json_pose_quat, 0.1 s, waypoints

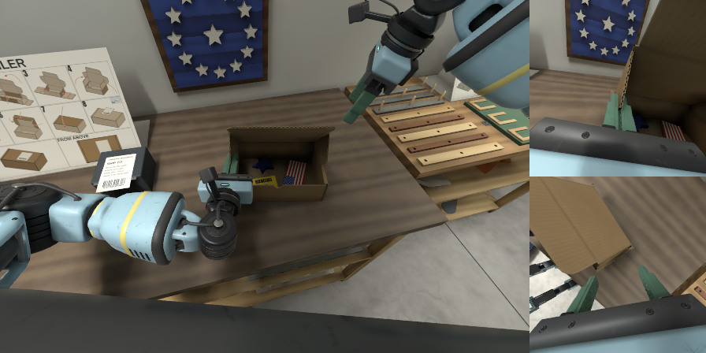R 583 -148 244, 8 26 -96, 96 -29 0, 70. L 542 111 108, 99 4 -9, 4 -100 -1, 2. Base. Head 4 53. Camera 185 5 511, 61 4 -79, 7 -100 0
{"right": {"position": [0.583, -0.148, 0.244], "rotation": [0.082, -0.797, -0.588, -0.112], "gripper": 0.070}, "left": {"position": [0.542, 0.111, 0.108], "rotation": [0.019, -0.738, -0.011, -0.674], "gripper": 0.002}, "base": [0.000, 0.000, 0.000], "head": [0.071, 0.919]}

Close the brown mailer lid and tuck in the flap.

{"right": {"position": [0.567, -0.009, 0.254], "rotation": [0.078, -0.677, -0.729, -0.066]}, "left": {"position": [0.543, 0.111, 0.106], "rotation": [0.026, -0.742, -0.017, -0.669], "gripper": 0.000}, "base": [0.000, 0.000, -0.001], "head": [0.074, 0.918]}
